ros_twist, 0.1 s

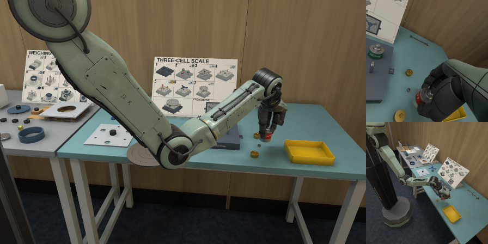R 735 43 948, 4 2 -100, 93 37 4, 31, tips 20 30 148, 31 81 150, 8 80 150, -13 52 68. Base. Camera 19 -536 1405, 47 77 -44, 86 -52 0

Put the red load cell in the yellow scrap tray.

twist: {linear: {x: 0.181, y: -0.150, z: 0.005}, angular: {x: 0.00, y: 0.00, z: 0.00}}
gripper: {position: 0.016}
thumb: {thumb_x: 0.000, thumb_y: 0.000, thumb_z: 0.000}
index: {index_x: 0.000, index_y: 0.000, index_z: 0.000}
middle: {middle_x: 0.000, middle_y: 0.000, middle_z: 0.000}
ring: {ring_x: 0.000, ring_y: 0.000, ring_z: 0.000}
cmd_vel: {linear: {x: 0.000, y: 0.000}, angular: {z: 0.00}}
